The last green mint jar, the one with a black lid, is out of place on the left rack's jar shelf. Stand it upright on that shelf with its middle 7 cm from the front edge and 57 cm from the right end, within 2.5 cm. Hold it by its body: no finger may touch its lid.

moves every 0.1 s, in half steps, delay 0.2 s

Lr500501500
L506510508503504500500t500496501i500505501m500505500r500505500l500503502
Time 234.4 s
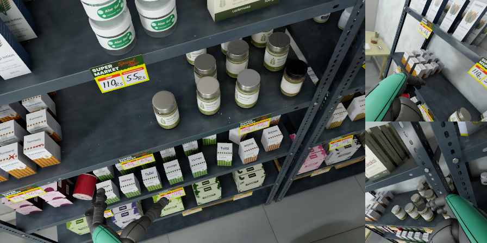C560 R589633352416545471472511596096t515488623i521606624m504606625r487607622l472604602e677683325 L465641291515548587599495486096t515512623i521394624m504394625r487393622l472396602e468685196

L514526521506510500500
L521546539510516501500i500505501m500505500r500505500l500503502
L530560555513520501500t500495500i500504500m500505500r500505500l500504502
L539570566514520499500t500493501m500501500
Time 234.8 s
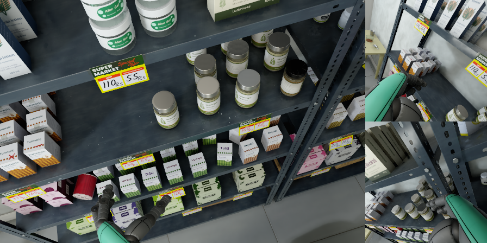C560 R589633352416545471472511596096t515488623i521606624m504606625r487607622l472604602e677683325 L468646295520544587598496479094t515508624i521400625m504399625r488398622l472399604e469691197

L544572570513518498500t500484502i500507501m500503500
L548568572511514500500t500496501i500502500
L552564573508510500500t500503499i500499500e497492500
L556556569506506500500
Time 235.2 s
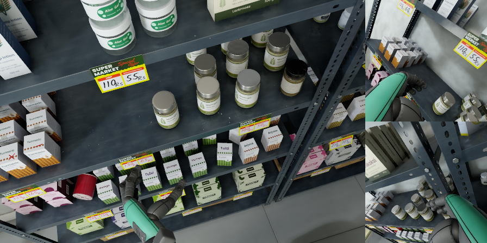C560 R589633353416545471472511596096t515488623i521606624m504606625r487607622l472604602e677683325 L479662312533536587594498466078t515497626i521406626m504402625r488402622l472402606e472700197

L556546563503504500500
L555540556
L553536549e482486552
L556532546501500499500e499548578
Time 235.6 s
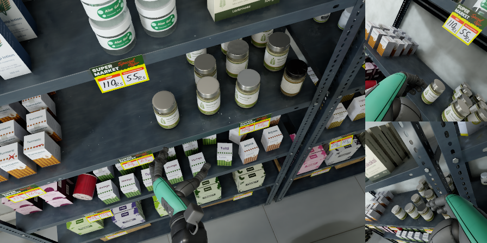C560 R589633352416545471473511596096t515488623i521606624m504606625r487607622l472604602e677683325 L489670323535534587593499463086t515504624i521403626m504403625r488402622l472402606e468690200

L567530551
L578532554500502500500
L589530557500502503500
L593530556500500503500e542554610
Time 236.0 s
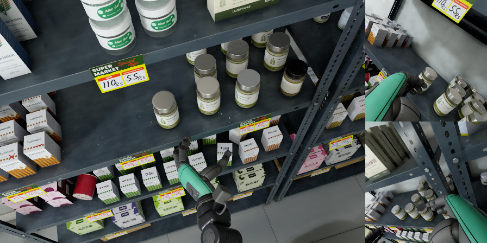C560 R589633352416545471473511596096t515488623i521606624m504606625r487607622l472604602e677683325 L505678335536533587593499462086t515504624i521403626m504403625r488402622l472402606e470703219

L596528556e549544606
L595528553500498500500e555536600
L594528554500498500500e562530595
L593526556500496500500e567522589
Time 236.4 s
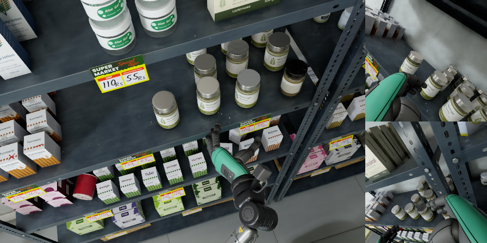C560 R589633353416545471473511596096t515488623i521606624m504606625r487607622l472604602e677683325 L522683346535533588593500463086t515504624i521403626m504403625r488402622l472402606e480713242

L590524562500494500500e573514586
L586524566500492500500e575508581
L579526568499494501500e573502571
L568522565499494501500e565494560
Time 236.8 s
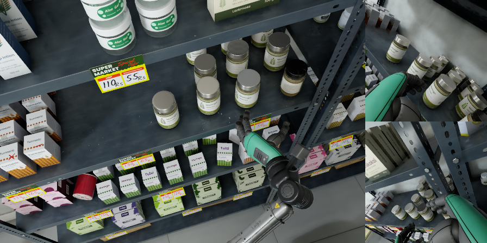C560 R589633353416545471472511596096t515488623i521606624m504606625r487607622l472604602e677683325 L543690361530534589595500468086t515504624i521403626m504403625r488402622l472402606e495717260

L552518559e546482551
L537516551e533482538
L523510537e524488525
L509504519
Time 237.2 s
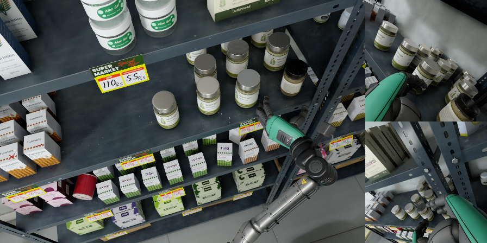C560 R589633353416545471472511596096t515488623i521606624m504606625r487607622l472604602e677683325 L553693372528534590595500470086t515504624i521403626m504403625r488402622l472402606e506714271

hold
L499500499
hold
hold
L502500521500496500500
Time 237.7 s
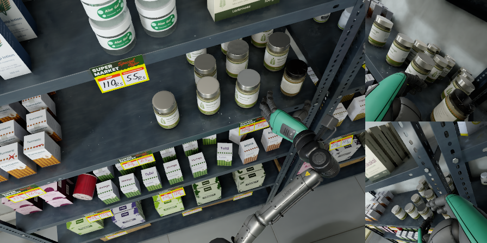C560 R589633352416545471472511596096t515488623i521606624m504606625r487607622l472604602e677683325 L554694374529534589595500470086t515504624i521403626m504403625r488402622l472402606e508713272

L506504546500492500500
L514506565500492500500
L518508569
L519506562500508500500e524476525
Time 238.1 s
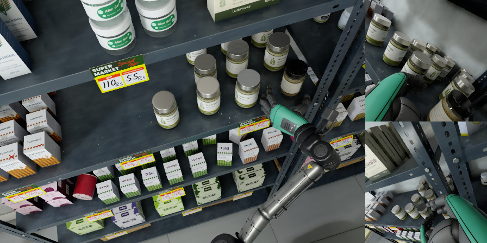C560 R589633353416545471473511596096t515488623i521606624m504606625r487607622l472604602e677683325 L556695384525534591597500474086t515504624i521403626m504403625r488402622l472402606e513711277

L517506549500518500500
L508506532500522500500
L503504517501520499500
L500502508500516500500
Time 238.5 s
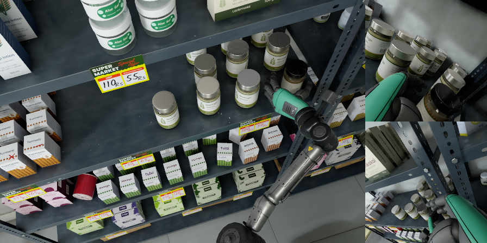C560 R589633353416545471472511596096t515488623i521606624m504606625r487607622l472604602e677683325 L560696393533535588593500464086t515504624i521403626m504403625r488402622l472402606e516708280

L503502506500510500500
hold
L500500500500502500500
hold
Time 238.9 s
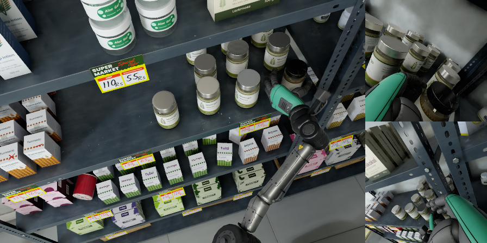C560 R589633352416545471472511596096t515488623i521606624m504606625r487607622l472604602e677683325 L560697394540534585590500457086t515504624i521403626m504403625r488402622l472402606e515708279

Lt500494500i500504500m500505500r500505500l500501500
hold
L501500499t500494500i500504500m500505500r500505500l501500500
Lt500494500i500504500m500505500r500505500l500504502
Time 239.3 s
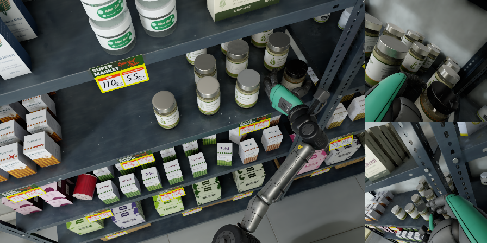C560 R589633353416545471472511596096t515488623i521606624m504606625r487607622l472604602e677683325 L560697394541534585590500457078t515499624i521406626m504406625r488406622l472403606e514708279

Lt500494500i500504500m500505500r500505500l500509504
Lt500494500i500504500m500505500r500505500l500514503
Lt500495500i500504500m500505500r500505500l500510502
Lt500495500i500504500m500505500r500505500
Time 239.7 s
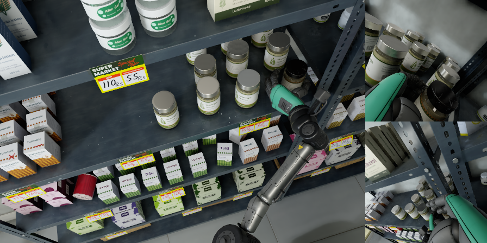C560 R589633353416545471472511596096t515488623i521606624m504606625r487607622l472604602e677683325 L560697394541534585590500457067t515493624i521410626m504412625r488412622l472411609e514708279

Lt500495500i500504500m500505500r500505500l500504500
Lt500495500i500504500m500505500r500505500l500504500
Lt500501500i500504500m500505500r500505500l500504500
Lt500501500i500504500m499500500r500505500l500504500
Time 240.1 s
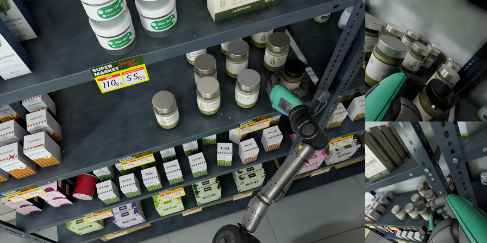C560 R589633353416545471472511596096t515488623i521606624m504606625r487607622l472604602e677683325 L560697394541534585590500457058t515489624i521415626m504417625r488418622l472419609e514708279

Li500505500m500499500r499500500l500504500
Li500505500r500499500l500504500
Li500500499m500501500r500501500l500499500
Lt500488500i500504500m500504500
Lt501478498i500509499m500506499
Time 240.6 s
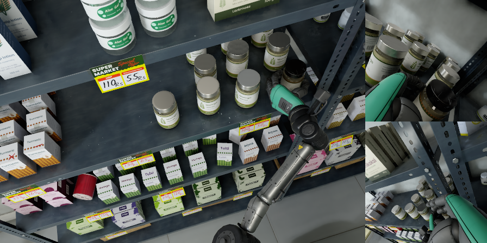C560 R589633353416545471472511596096t515488623i521606624m504606625r487607622l472604602e677683325 L560697394541534585590500457058t515491624i521420626m504417625r487419622l472424609e514708279

Lt502472495i500514498m500507498r500504500
L500494500t501474495
L500486500t501473495i499516498m500509498r500505499l500502500
L500478500
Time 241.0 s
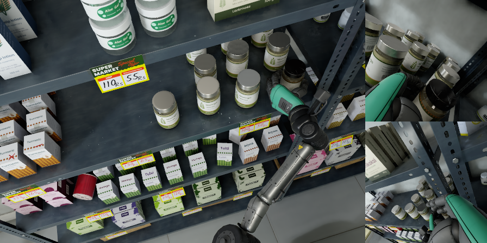C560 R589633353416545471472511596096t515488623i521606624m504606625r487607622l472604602e677683325 L560697394541534585590500457053t516487624i521420625m504419625r487420622l472422609e514708279

L500474500
L499476499
hold
hold
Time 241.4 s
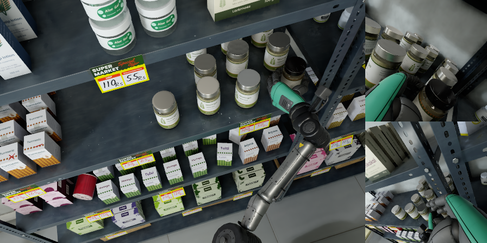C560 R589633353416545471472511596096t515488623i521606624m504606625r487607622l472604602e677683325 L560693394541534585590500457053t516488624i520420625m503419625r487421621l472424609e515706280

hold
L495496479500498500500e486502492
L490492455500496500500e472510483
L479490429500496500500e459520470
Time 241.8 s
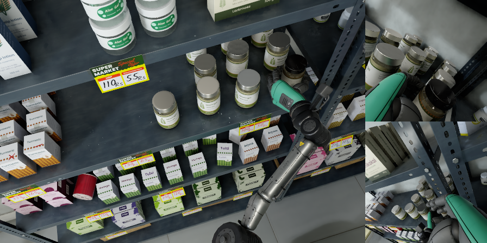C560 R589633353416545471472511596096t515488623i521606624m504606625r487607622l472604602e677683325 L560692394541534585590500457053t516488624i520420625m503419625r487421621l472424609e514706280

L466490414500496500500e450528459
L450490407500496500500e441526448
L437492412500496500500t499473495i500515498m501508499e437522442
L423494424e431514433
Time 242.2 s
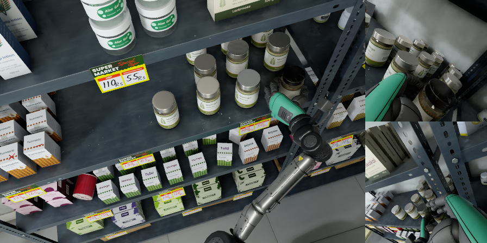C560 R589633353415545471472511596096t515488623i521606624m504606625r487607622l472604602e677683325 L555690379538534586592500460053t516488624i520420625m503419625r487421621l472424609e504711272

L411498434500498500500e428508428
L404498444e429502423
L399500453e435496420
L395498460500498500500e439488419
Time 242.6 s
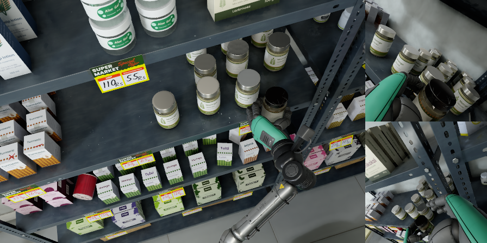C560 R589633353416545471472511596096t515488623i521606624m504606625r487607622l472604602e677683325 L536689362536534587592500461053t514488624i521420625m504419625r487420621l472424609e489713257

L393498466e443480417
L394500470500496500500e447474419
L393500472
L393498472499496499500
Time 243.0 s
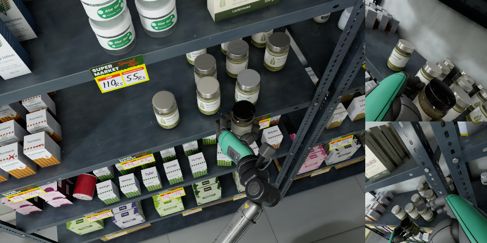C560 R589633353416545471472511596096t515488623i521606624m504606625r487607622l472604602e677683325 L513689355535534587593500463053t514488624i521420625m504419625r487420621l472424609e477710240

L393498472
L393500474500496500500e470456426
L392500479
L392500482
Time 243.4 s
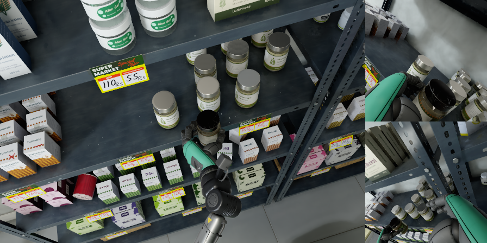C560 R589633353416545471472511596096t515488623i521606624m504606625r487607622l472604602e677683325 L494689350534534588593500464053t514488624i521420625m504419625r487420621l472424609e469702224

L390500486500496500500
L390500499
L394500514500496500500t502473495
L402502529500496500500e497496524
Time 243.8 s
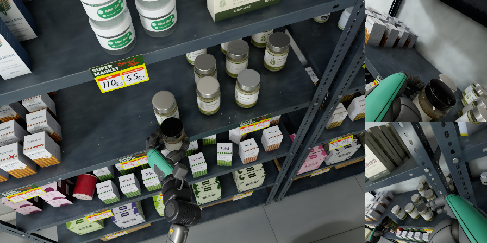C560 R589633352416545471472511596096t515488623i521606624m504606625r487607622l472604602e677683325 L468689347532534588594500466053t514488624i521420625m504419625r487420621l472424609e467694214

L415508541500496500500e500504541
L432516546500496500500
L451520544
L467522535
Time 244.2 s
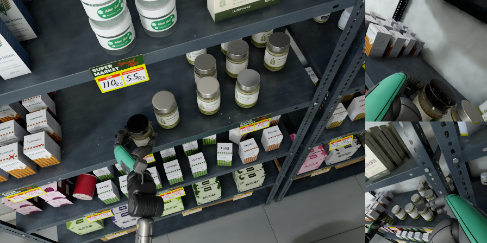C560 R589633353416545471473511596096t515488623i521606624m504606625r487607622l472604602e677683325 L451690353531534589595500468053t515488624i521420625m504419625r487420621l472424609e467695221

L480520525
L493518513
L499518504
L500514500
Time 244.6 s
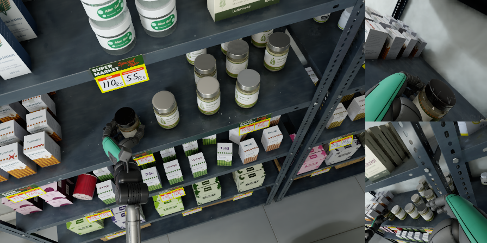C560 R589633353416545471472511596096t515488623i521606624m504606625r487607622l472604602e677683325 L444695360530534589595500468053t515488624i521420625m504419625r487420621l472424609e468697227

L501508499
L503508500
hold
hold
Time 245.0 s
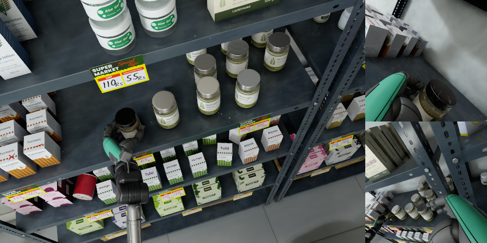C560 R589633352415545471472511596096t515488623i521606624m504606625r487607622l472604602e677683325 L444697360530534589595500468053t516488624i521420625m504419625r487420621l472424609e468698227

L499500501500500500500
hold
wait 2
L500500500
hold
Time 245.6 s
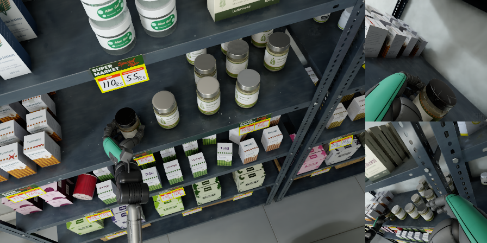C560 R589633352416545471472511596096t515488623i521606624m504606625r487607622l472604602e677683325 L444696360529534589595501469053t516488624i521420625m504419625r487421621l472424609e468698227

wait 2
Lt499474495i500514498r501504500
Lt499488499i500507500m500504500r500502500
Lt500501500i499500500m500500501r499500500
Li500499500m500499500r500499500l500499500
Lt500501500i500498500m500498500r500498500l500498500
Lt500501500i500498500m500497499r500497500l500497500
Lt500502500i500496500m500496500r500496500l500496500
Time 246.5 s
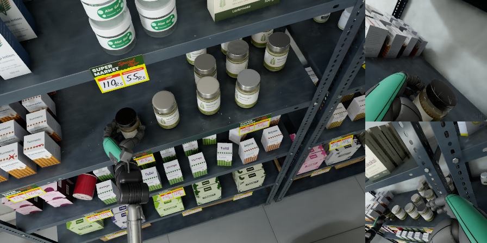C560 R589633352416545471472511596096t515488623i521606624m504606625r487607622l472604602e677683325 L444697360529534589595500469058t516491624i521418626m504417626r487419621l472422609e468698227

Lt500508500i500492500m500492500r500491500l501489500
Lt500511500i500489500m500489500r500488500l501486498
Lt500508500m500492500
Ll500493497
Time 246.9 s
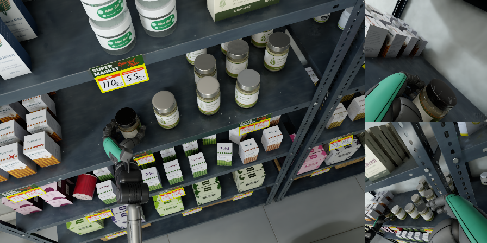C560 R589633353416545471472511596096t515488623i521606624m504606625r487607622l472604602e677683325 L444697360530534589595500469072t515497625i521410626m504410626r487410622l472411609e468698228

Ll499495498
Lt500501500i500499500m500499500r500499500l499495498
L497500486t500506500i500493500m500493500r500493500l499493497
L492500465t500507500l499493497
L486494441l499493497
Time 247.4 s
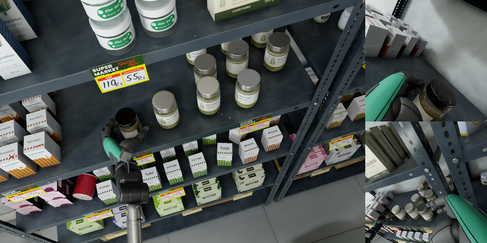C560 R589633353416545471472511596096t515488623i521606624m504606625r487607622l472604602e677683325 L444697360530534589595500468081t515501624i521405626m504405626r487405622l473407608e468698227

R500498497 L481484420499500499500i500499500
L481478412
L484476414500500500500
L490478428
